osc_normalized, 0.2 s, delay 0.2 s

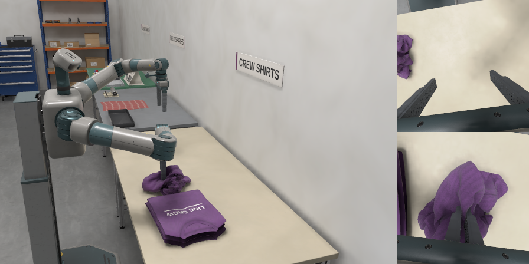R 512 -133 872, 0 0 -100, 0 100 0, 9. L 601 257 1148, 0 0 -100, 0 100 0, 128. Base. Camera 111 -1885 1750, 30 89 -33, 95 -32 1

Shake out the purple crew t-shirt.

[0.009, 0.025, 0.214, 0.000, 0.000, 0.000, 0.92, 0.000, 0.000, 0.000, 0.000, 0.000, 0.000, -1.00, 0.000, 0.000, 0.000]
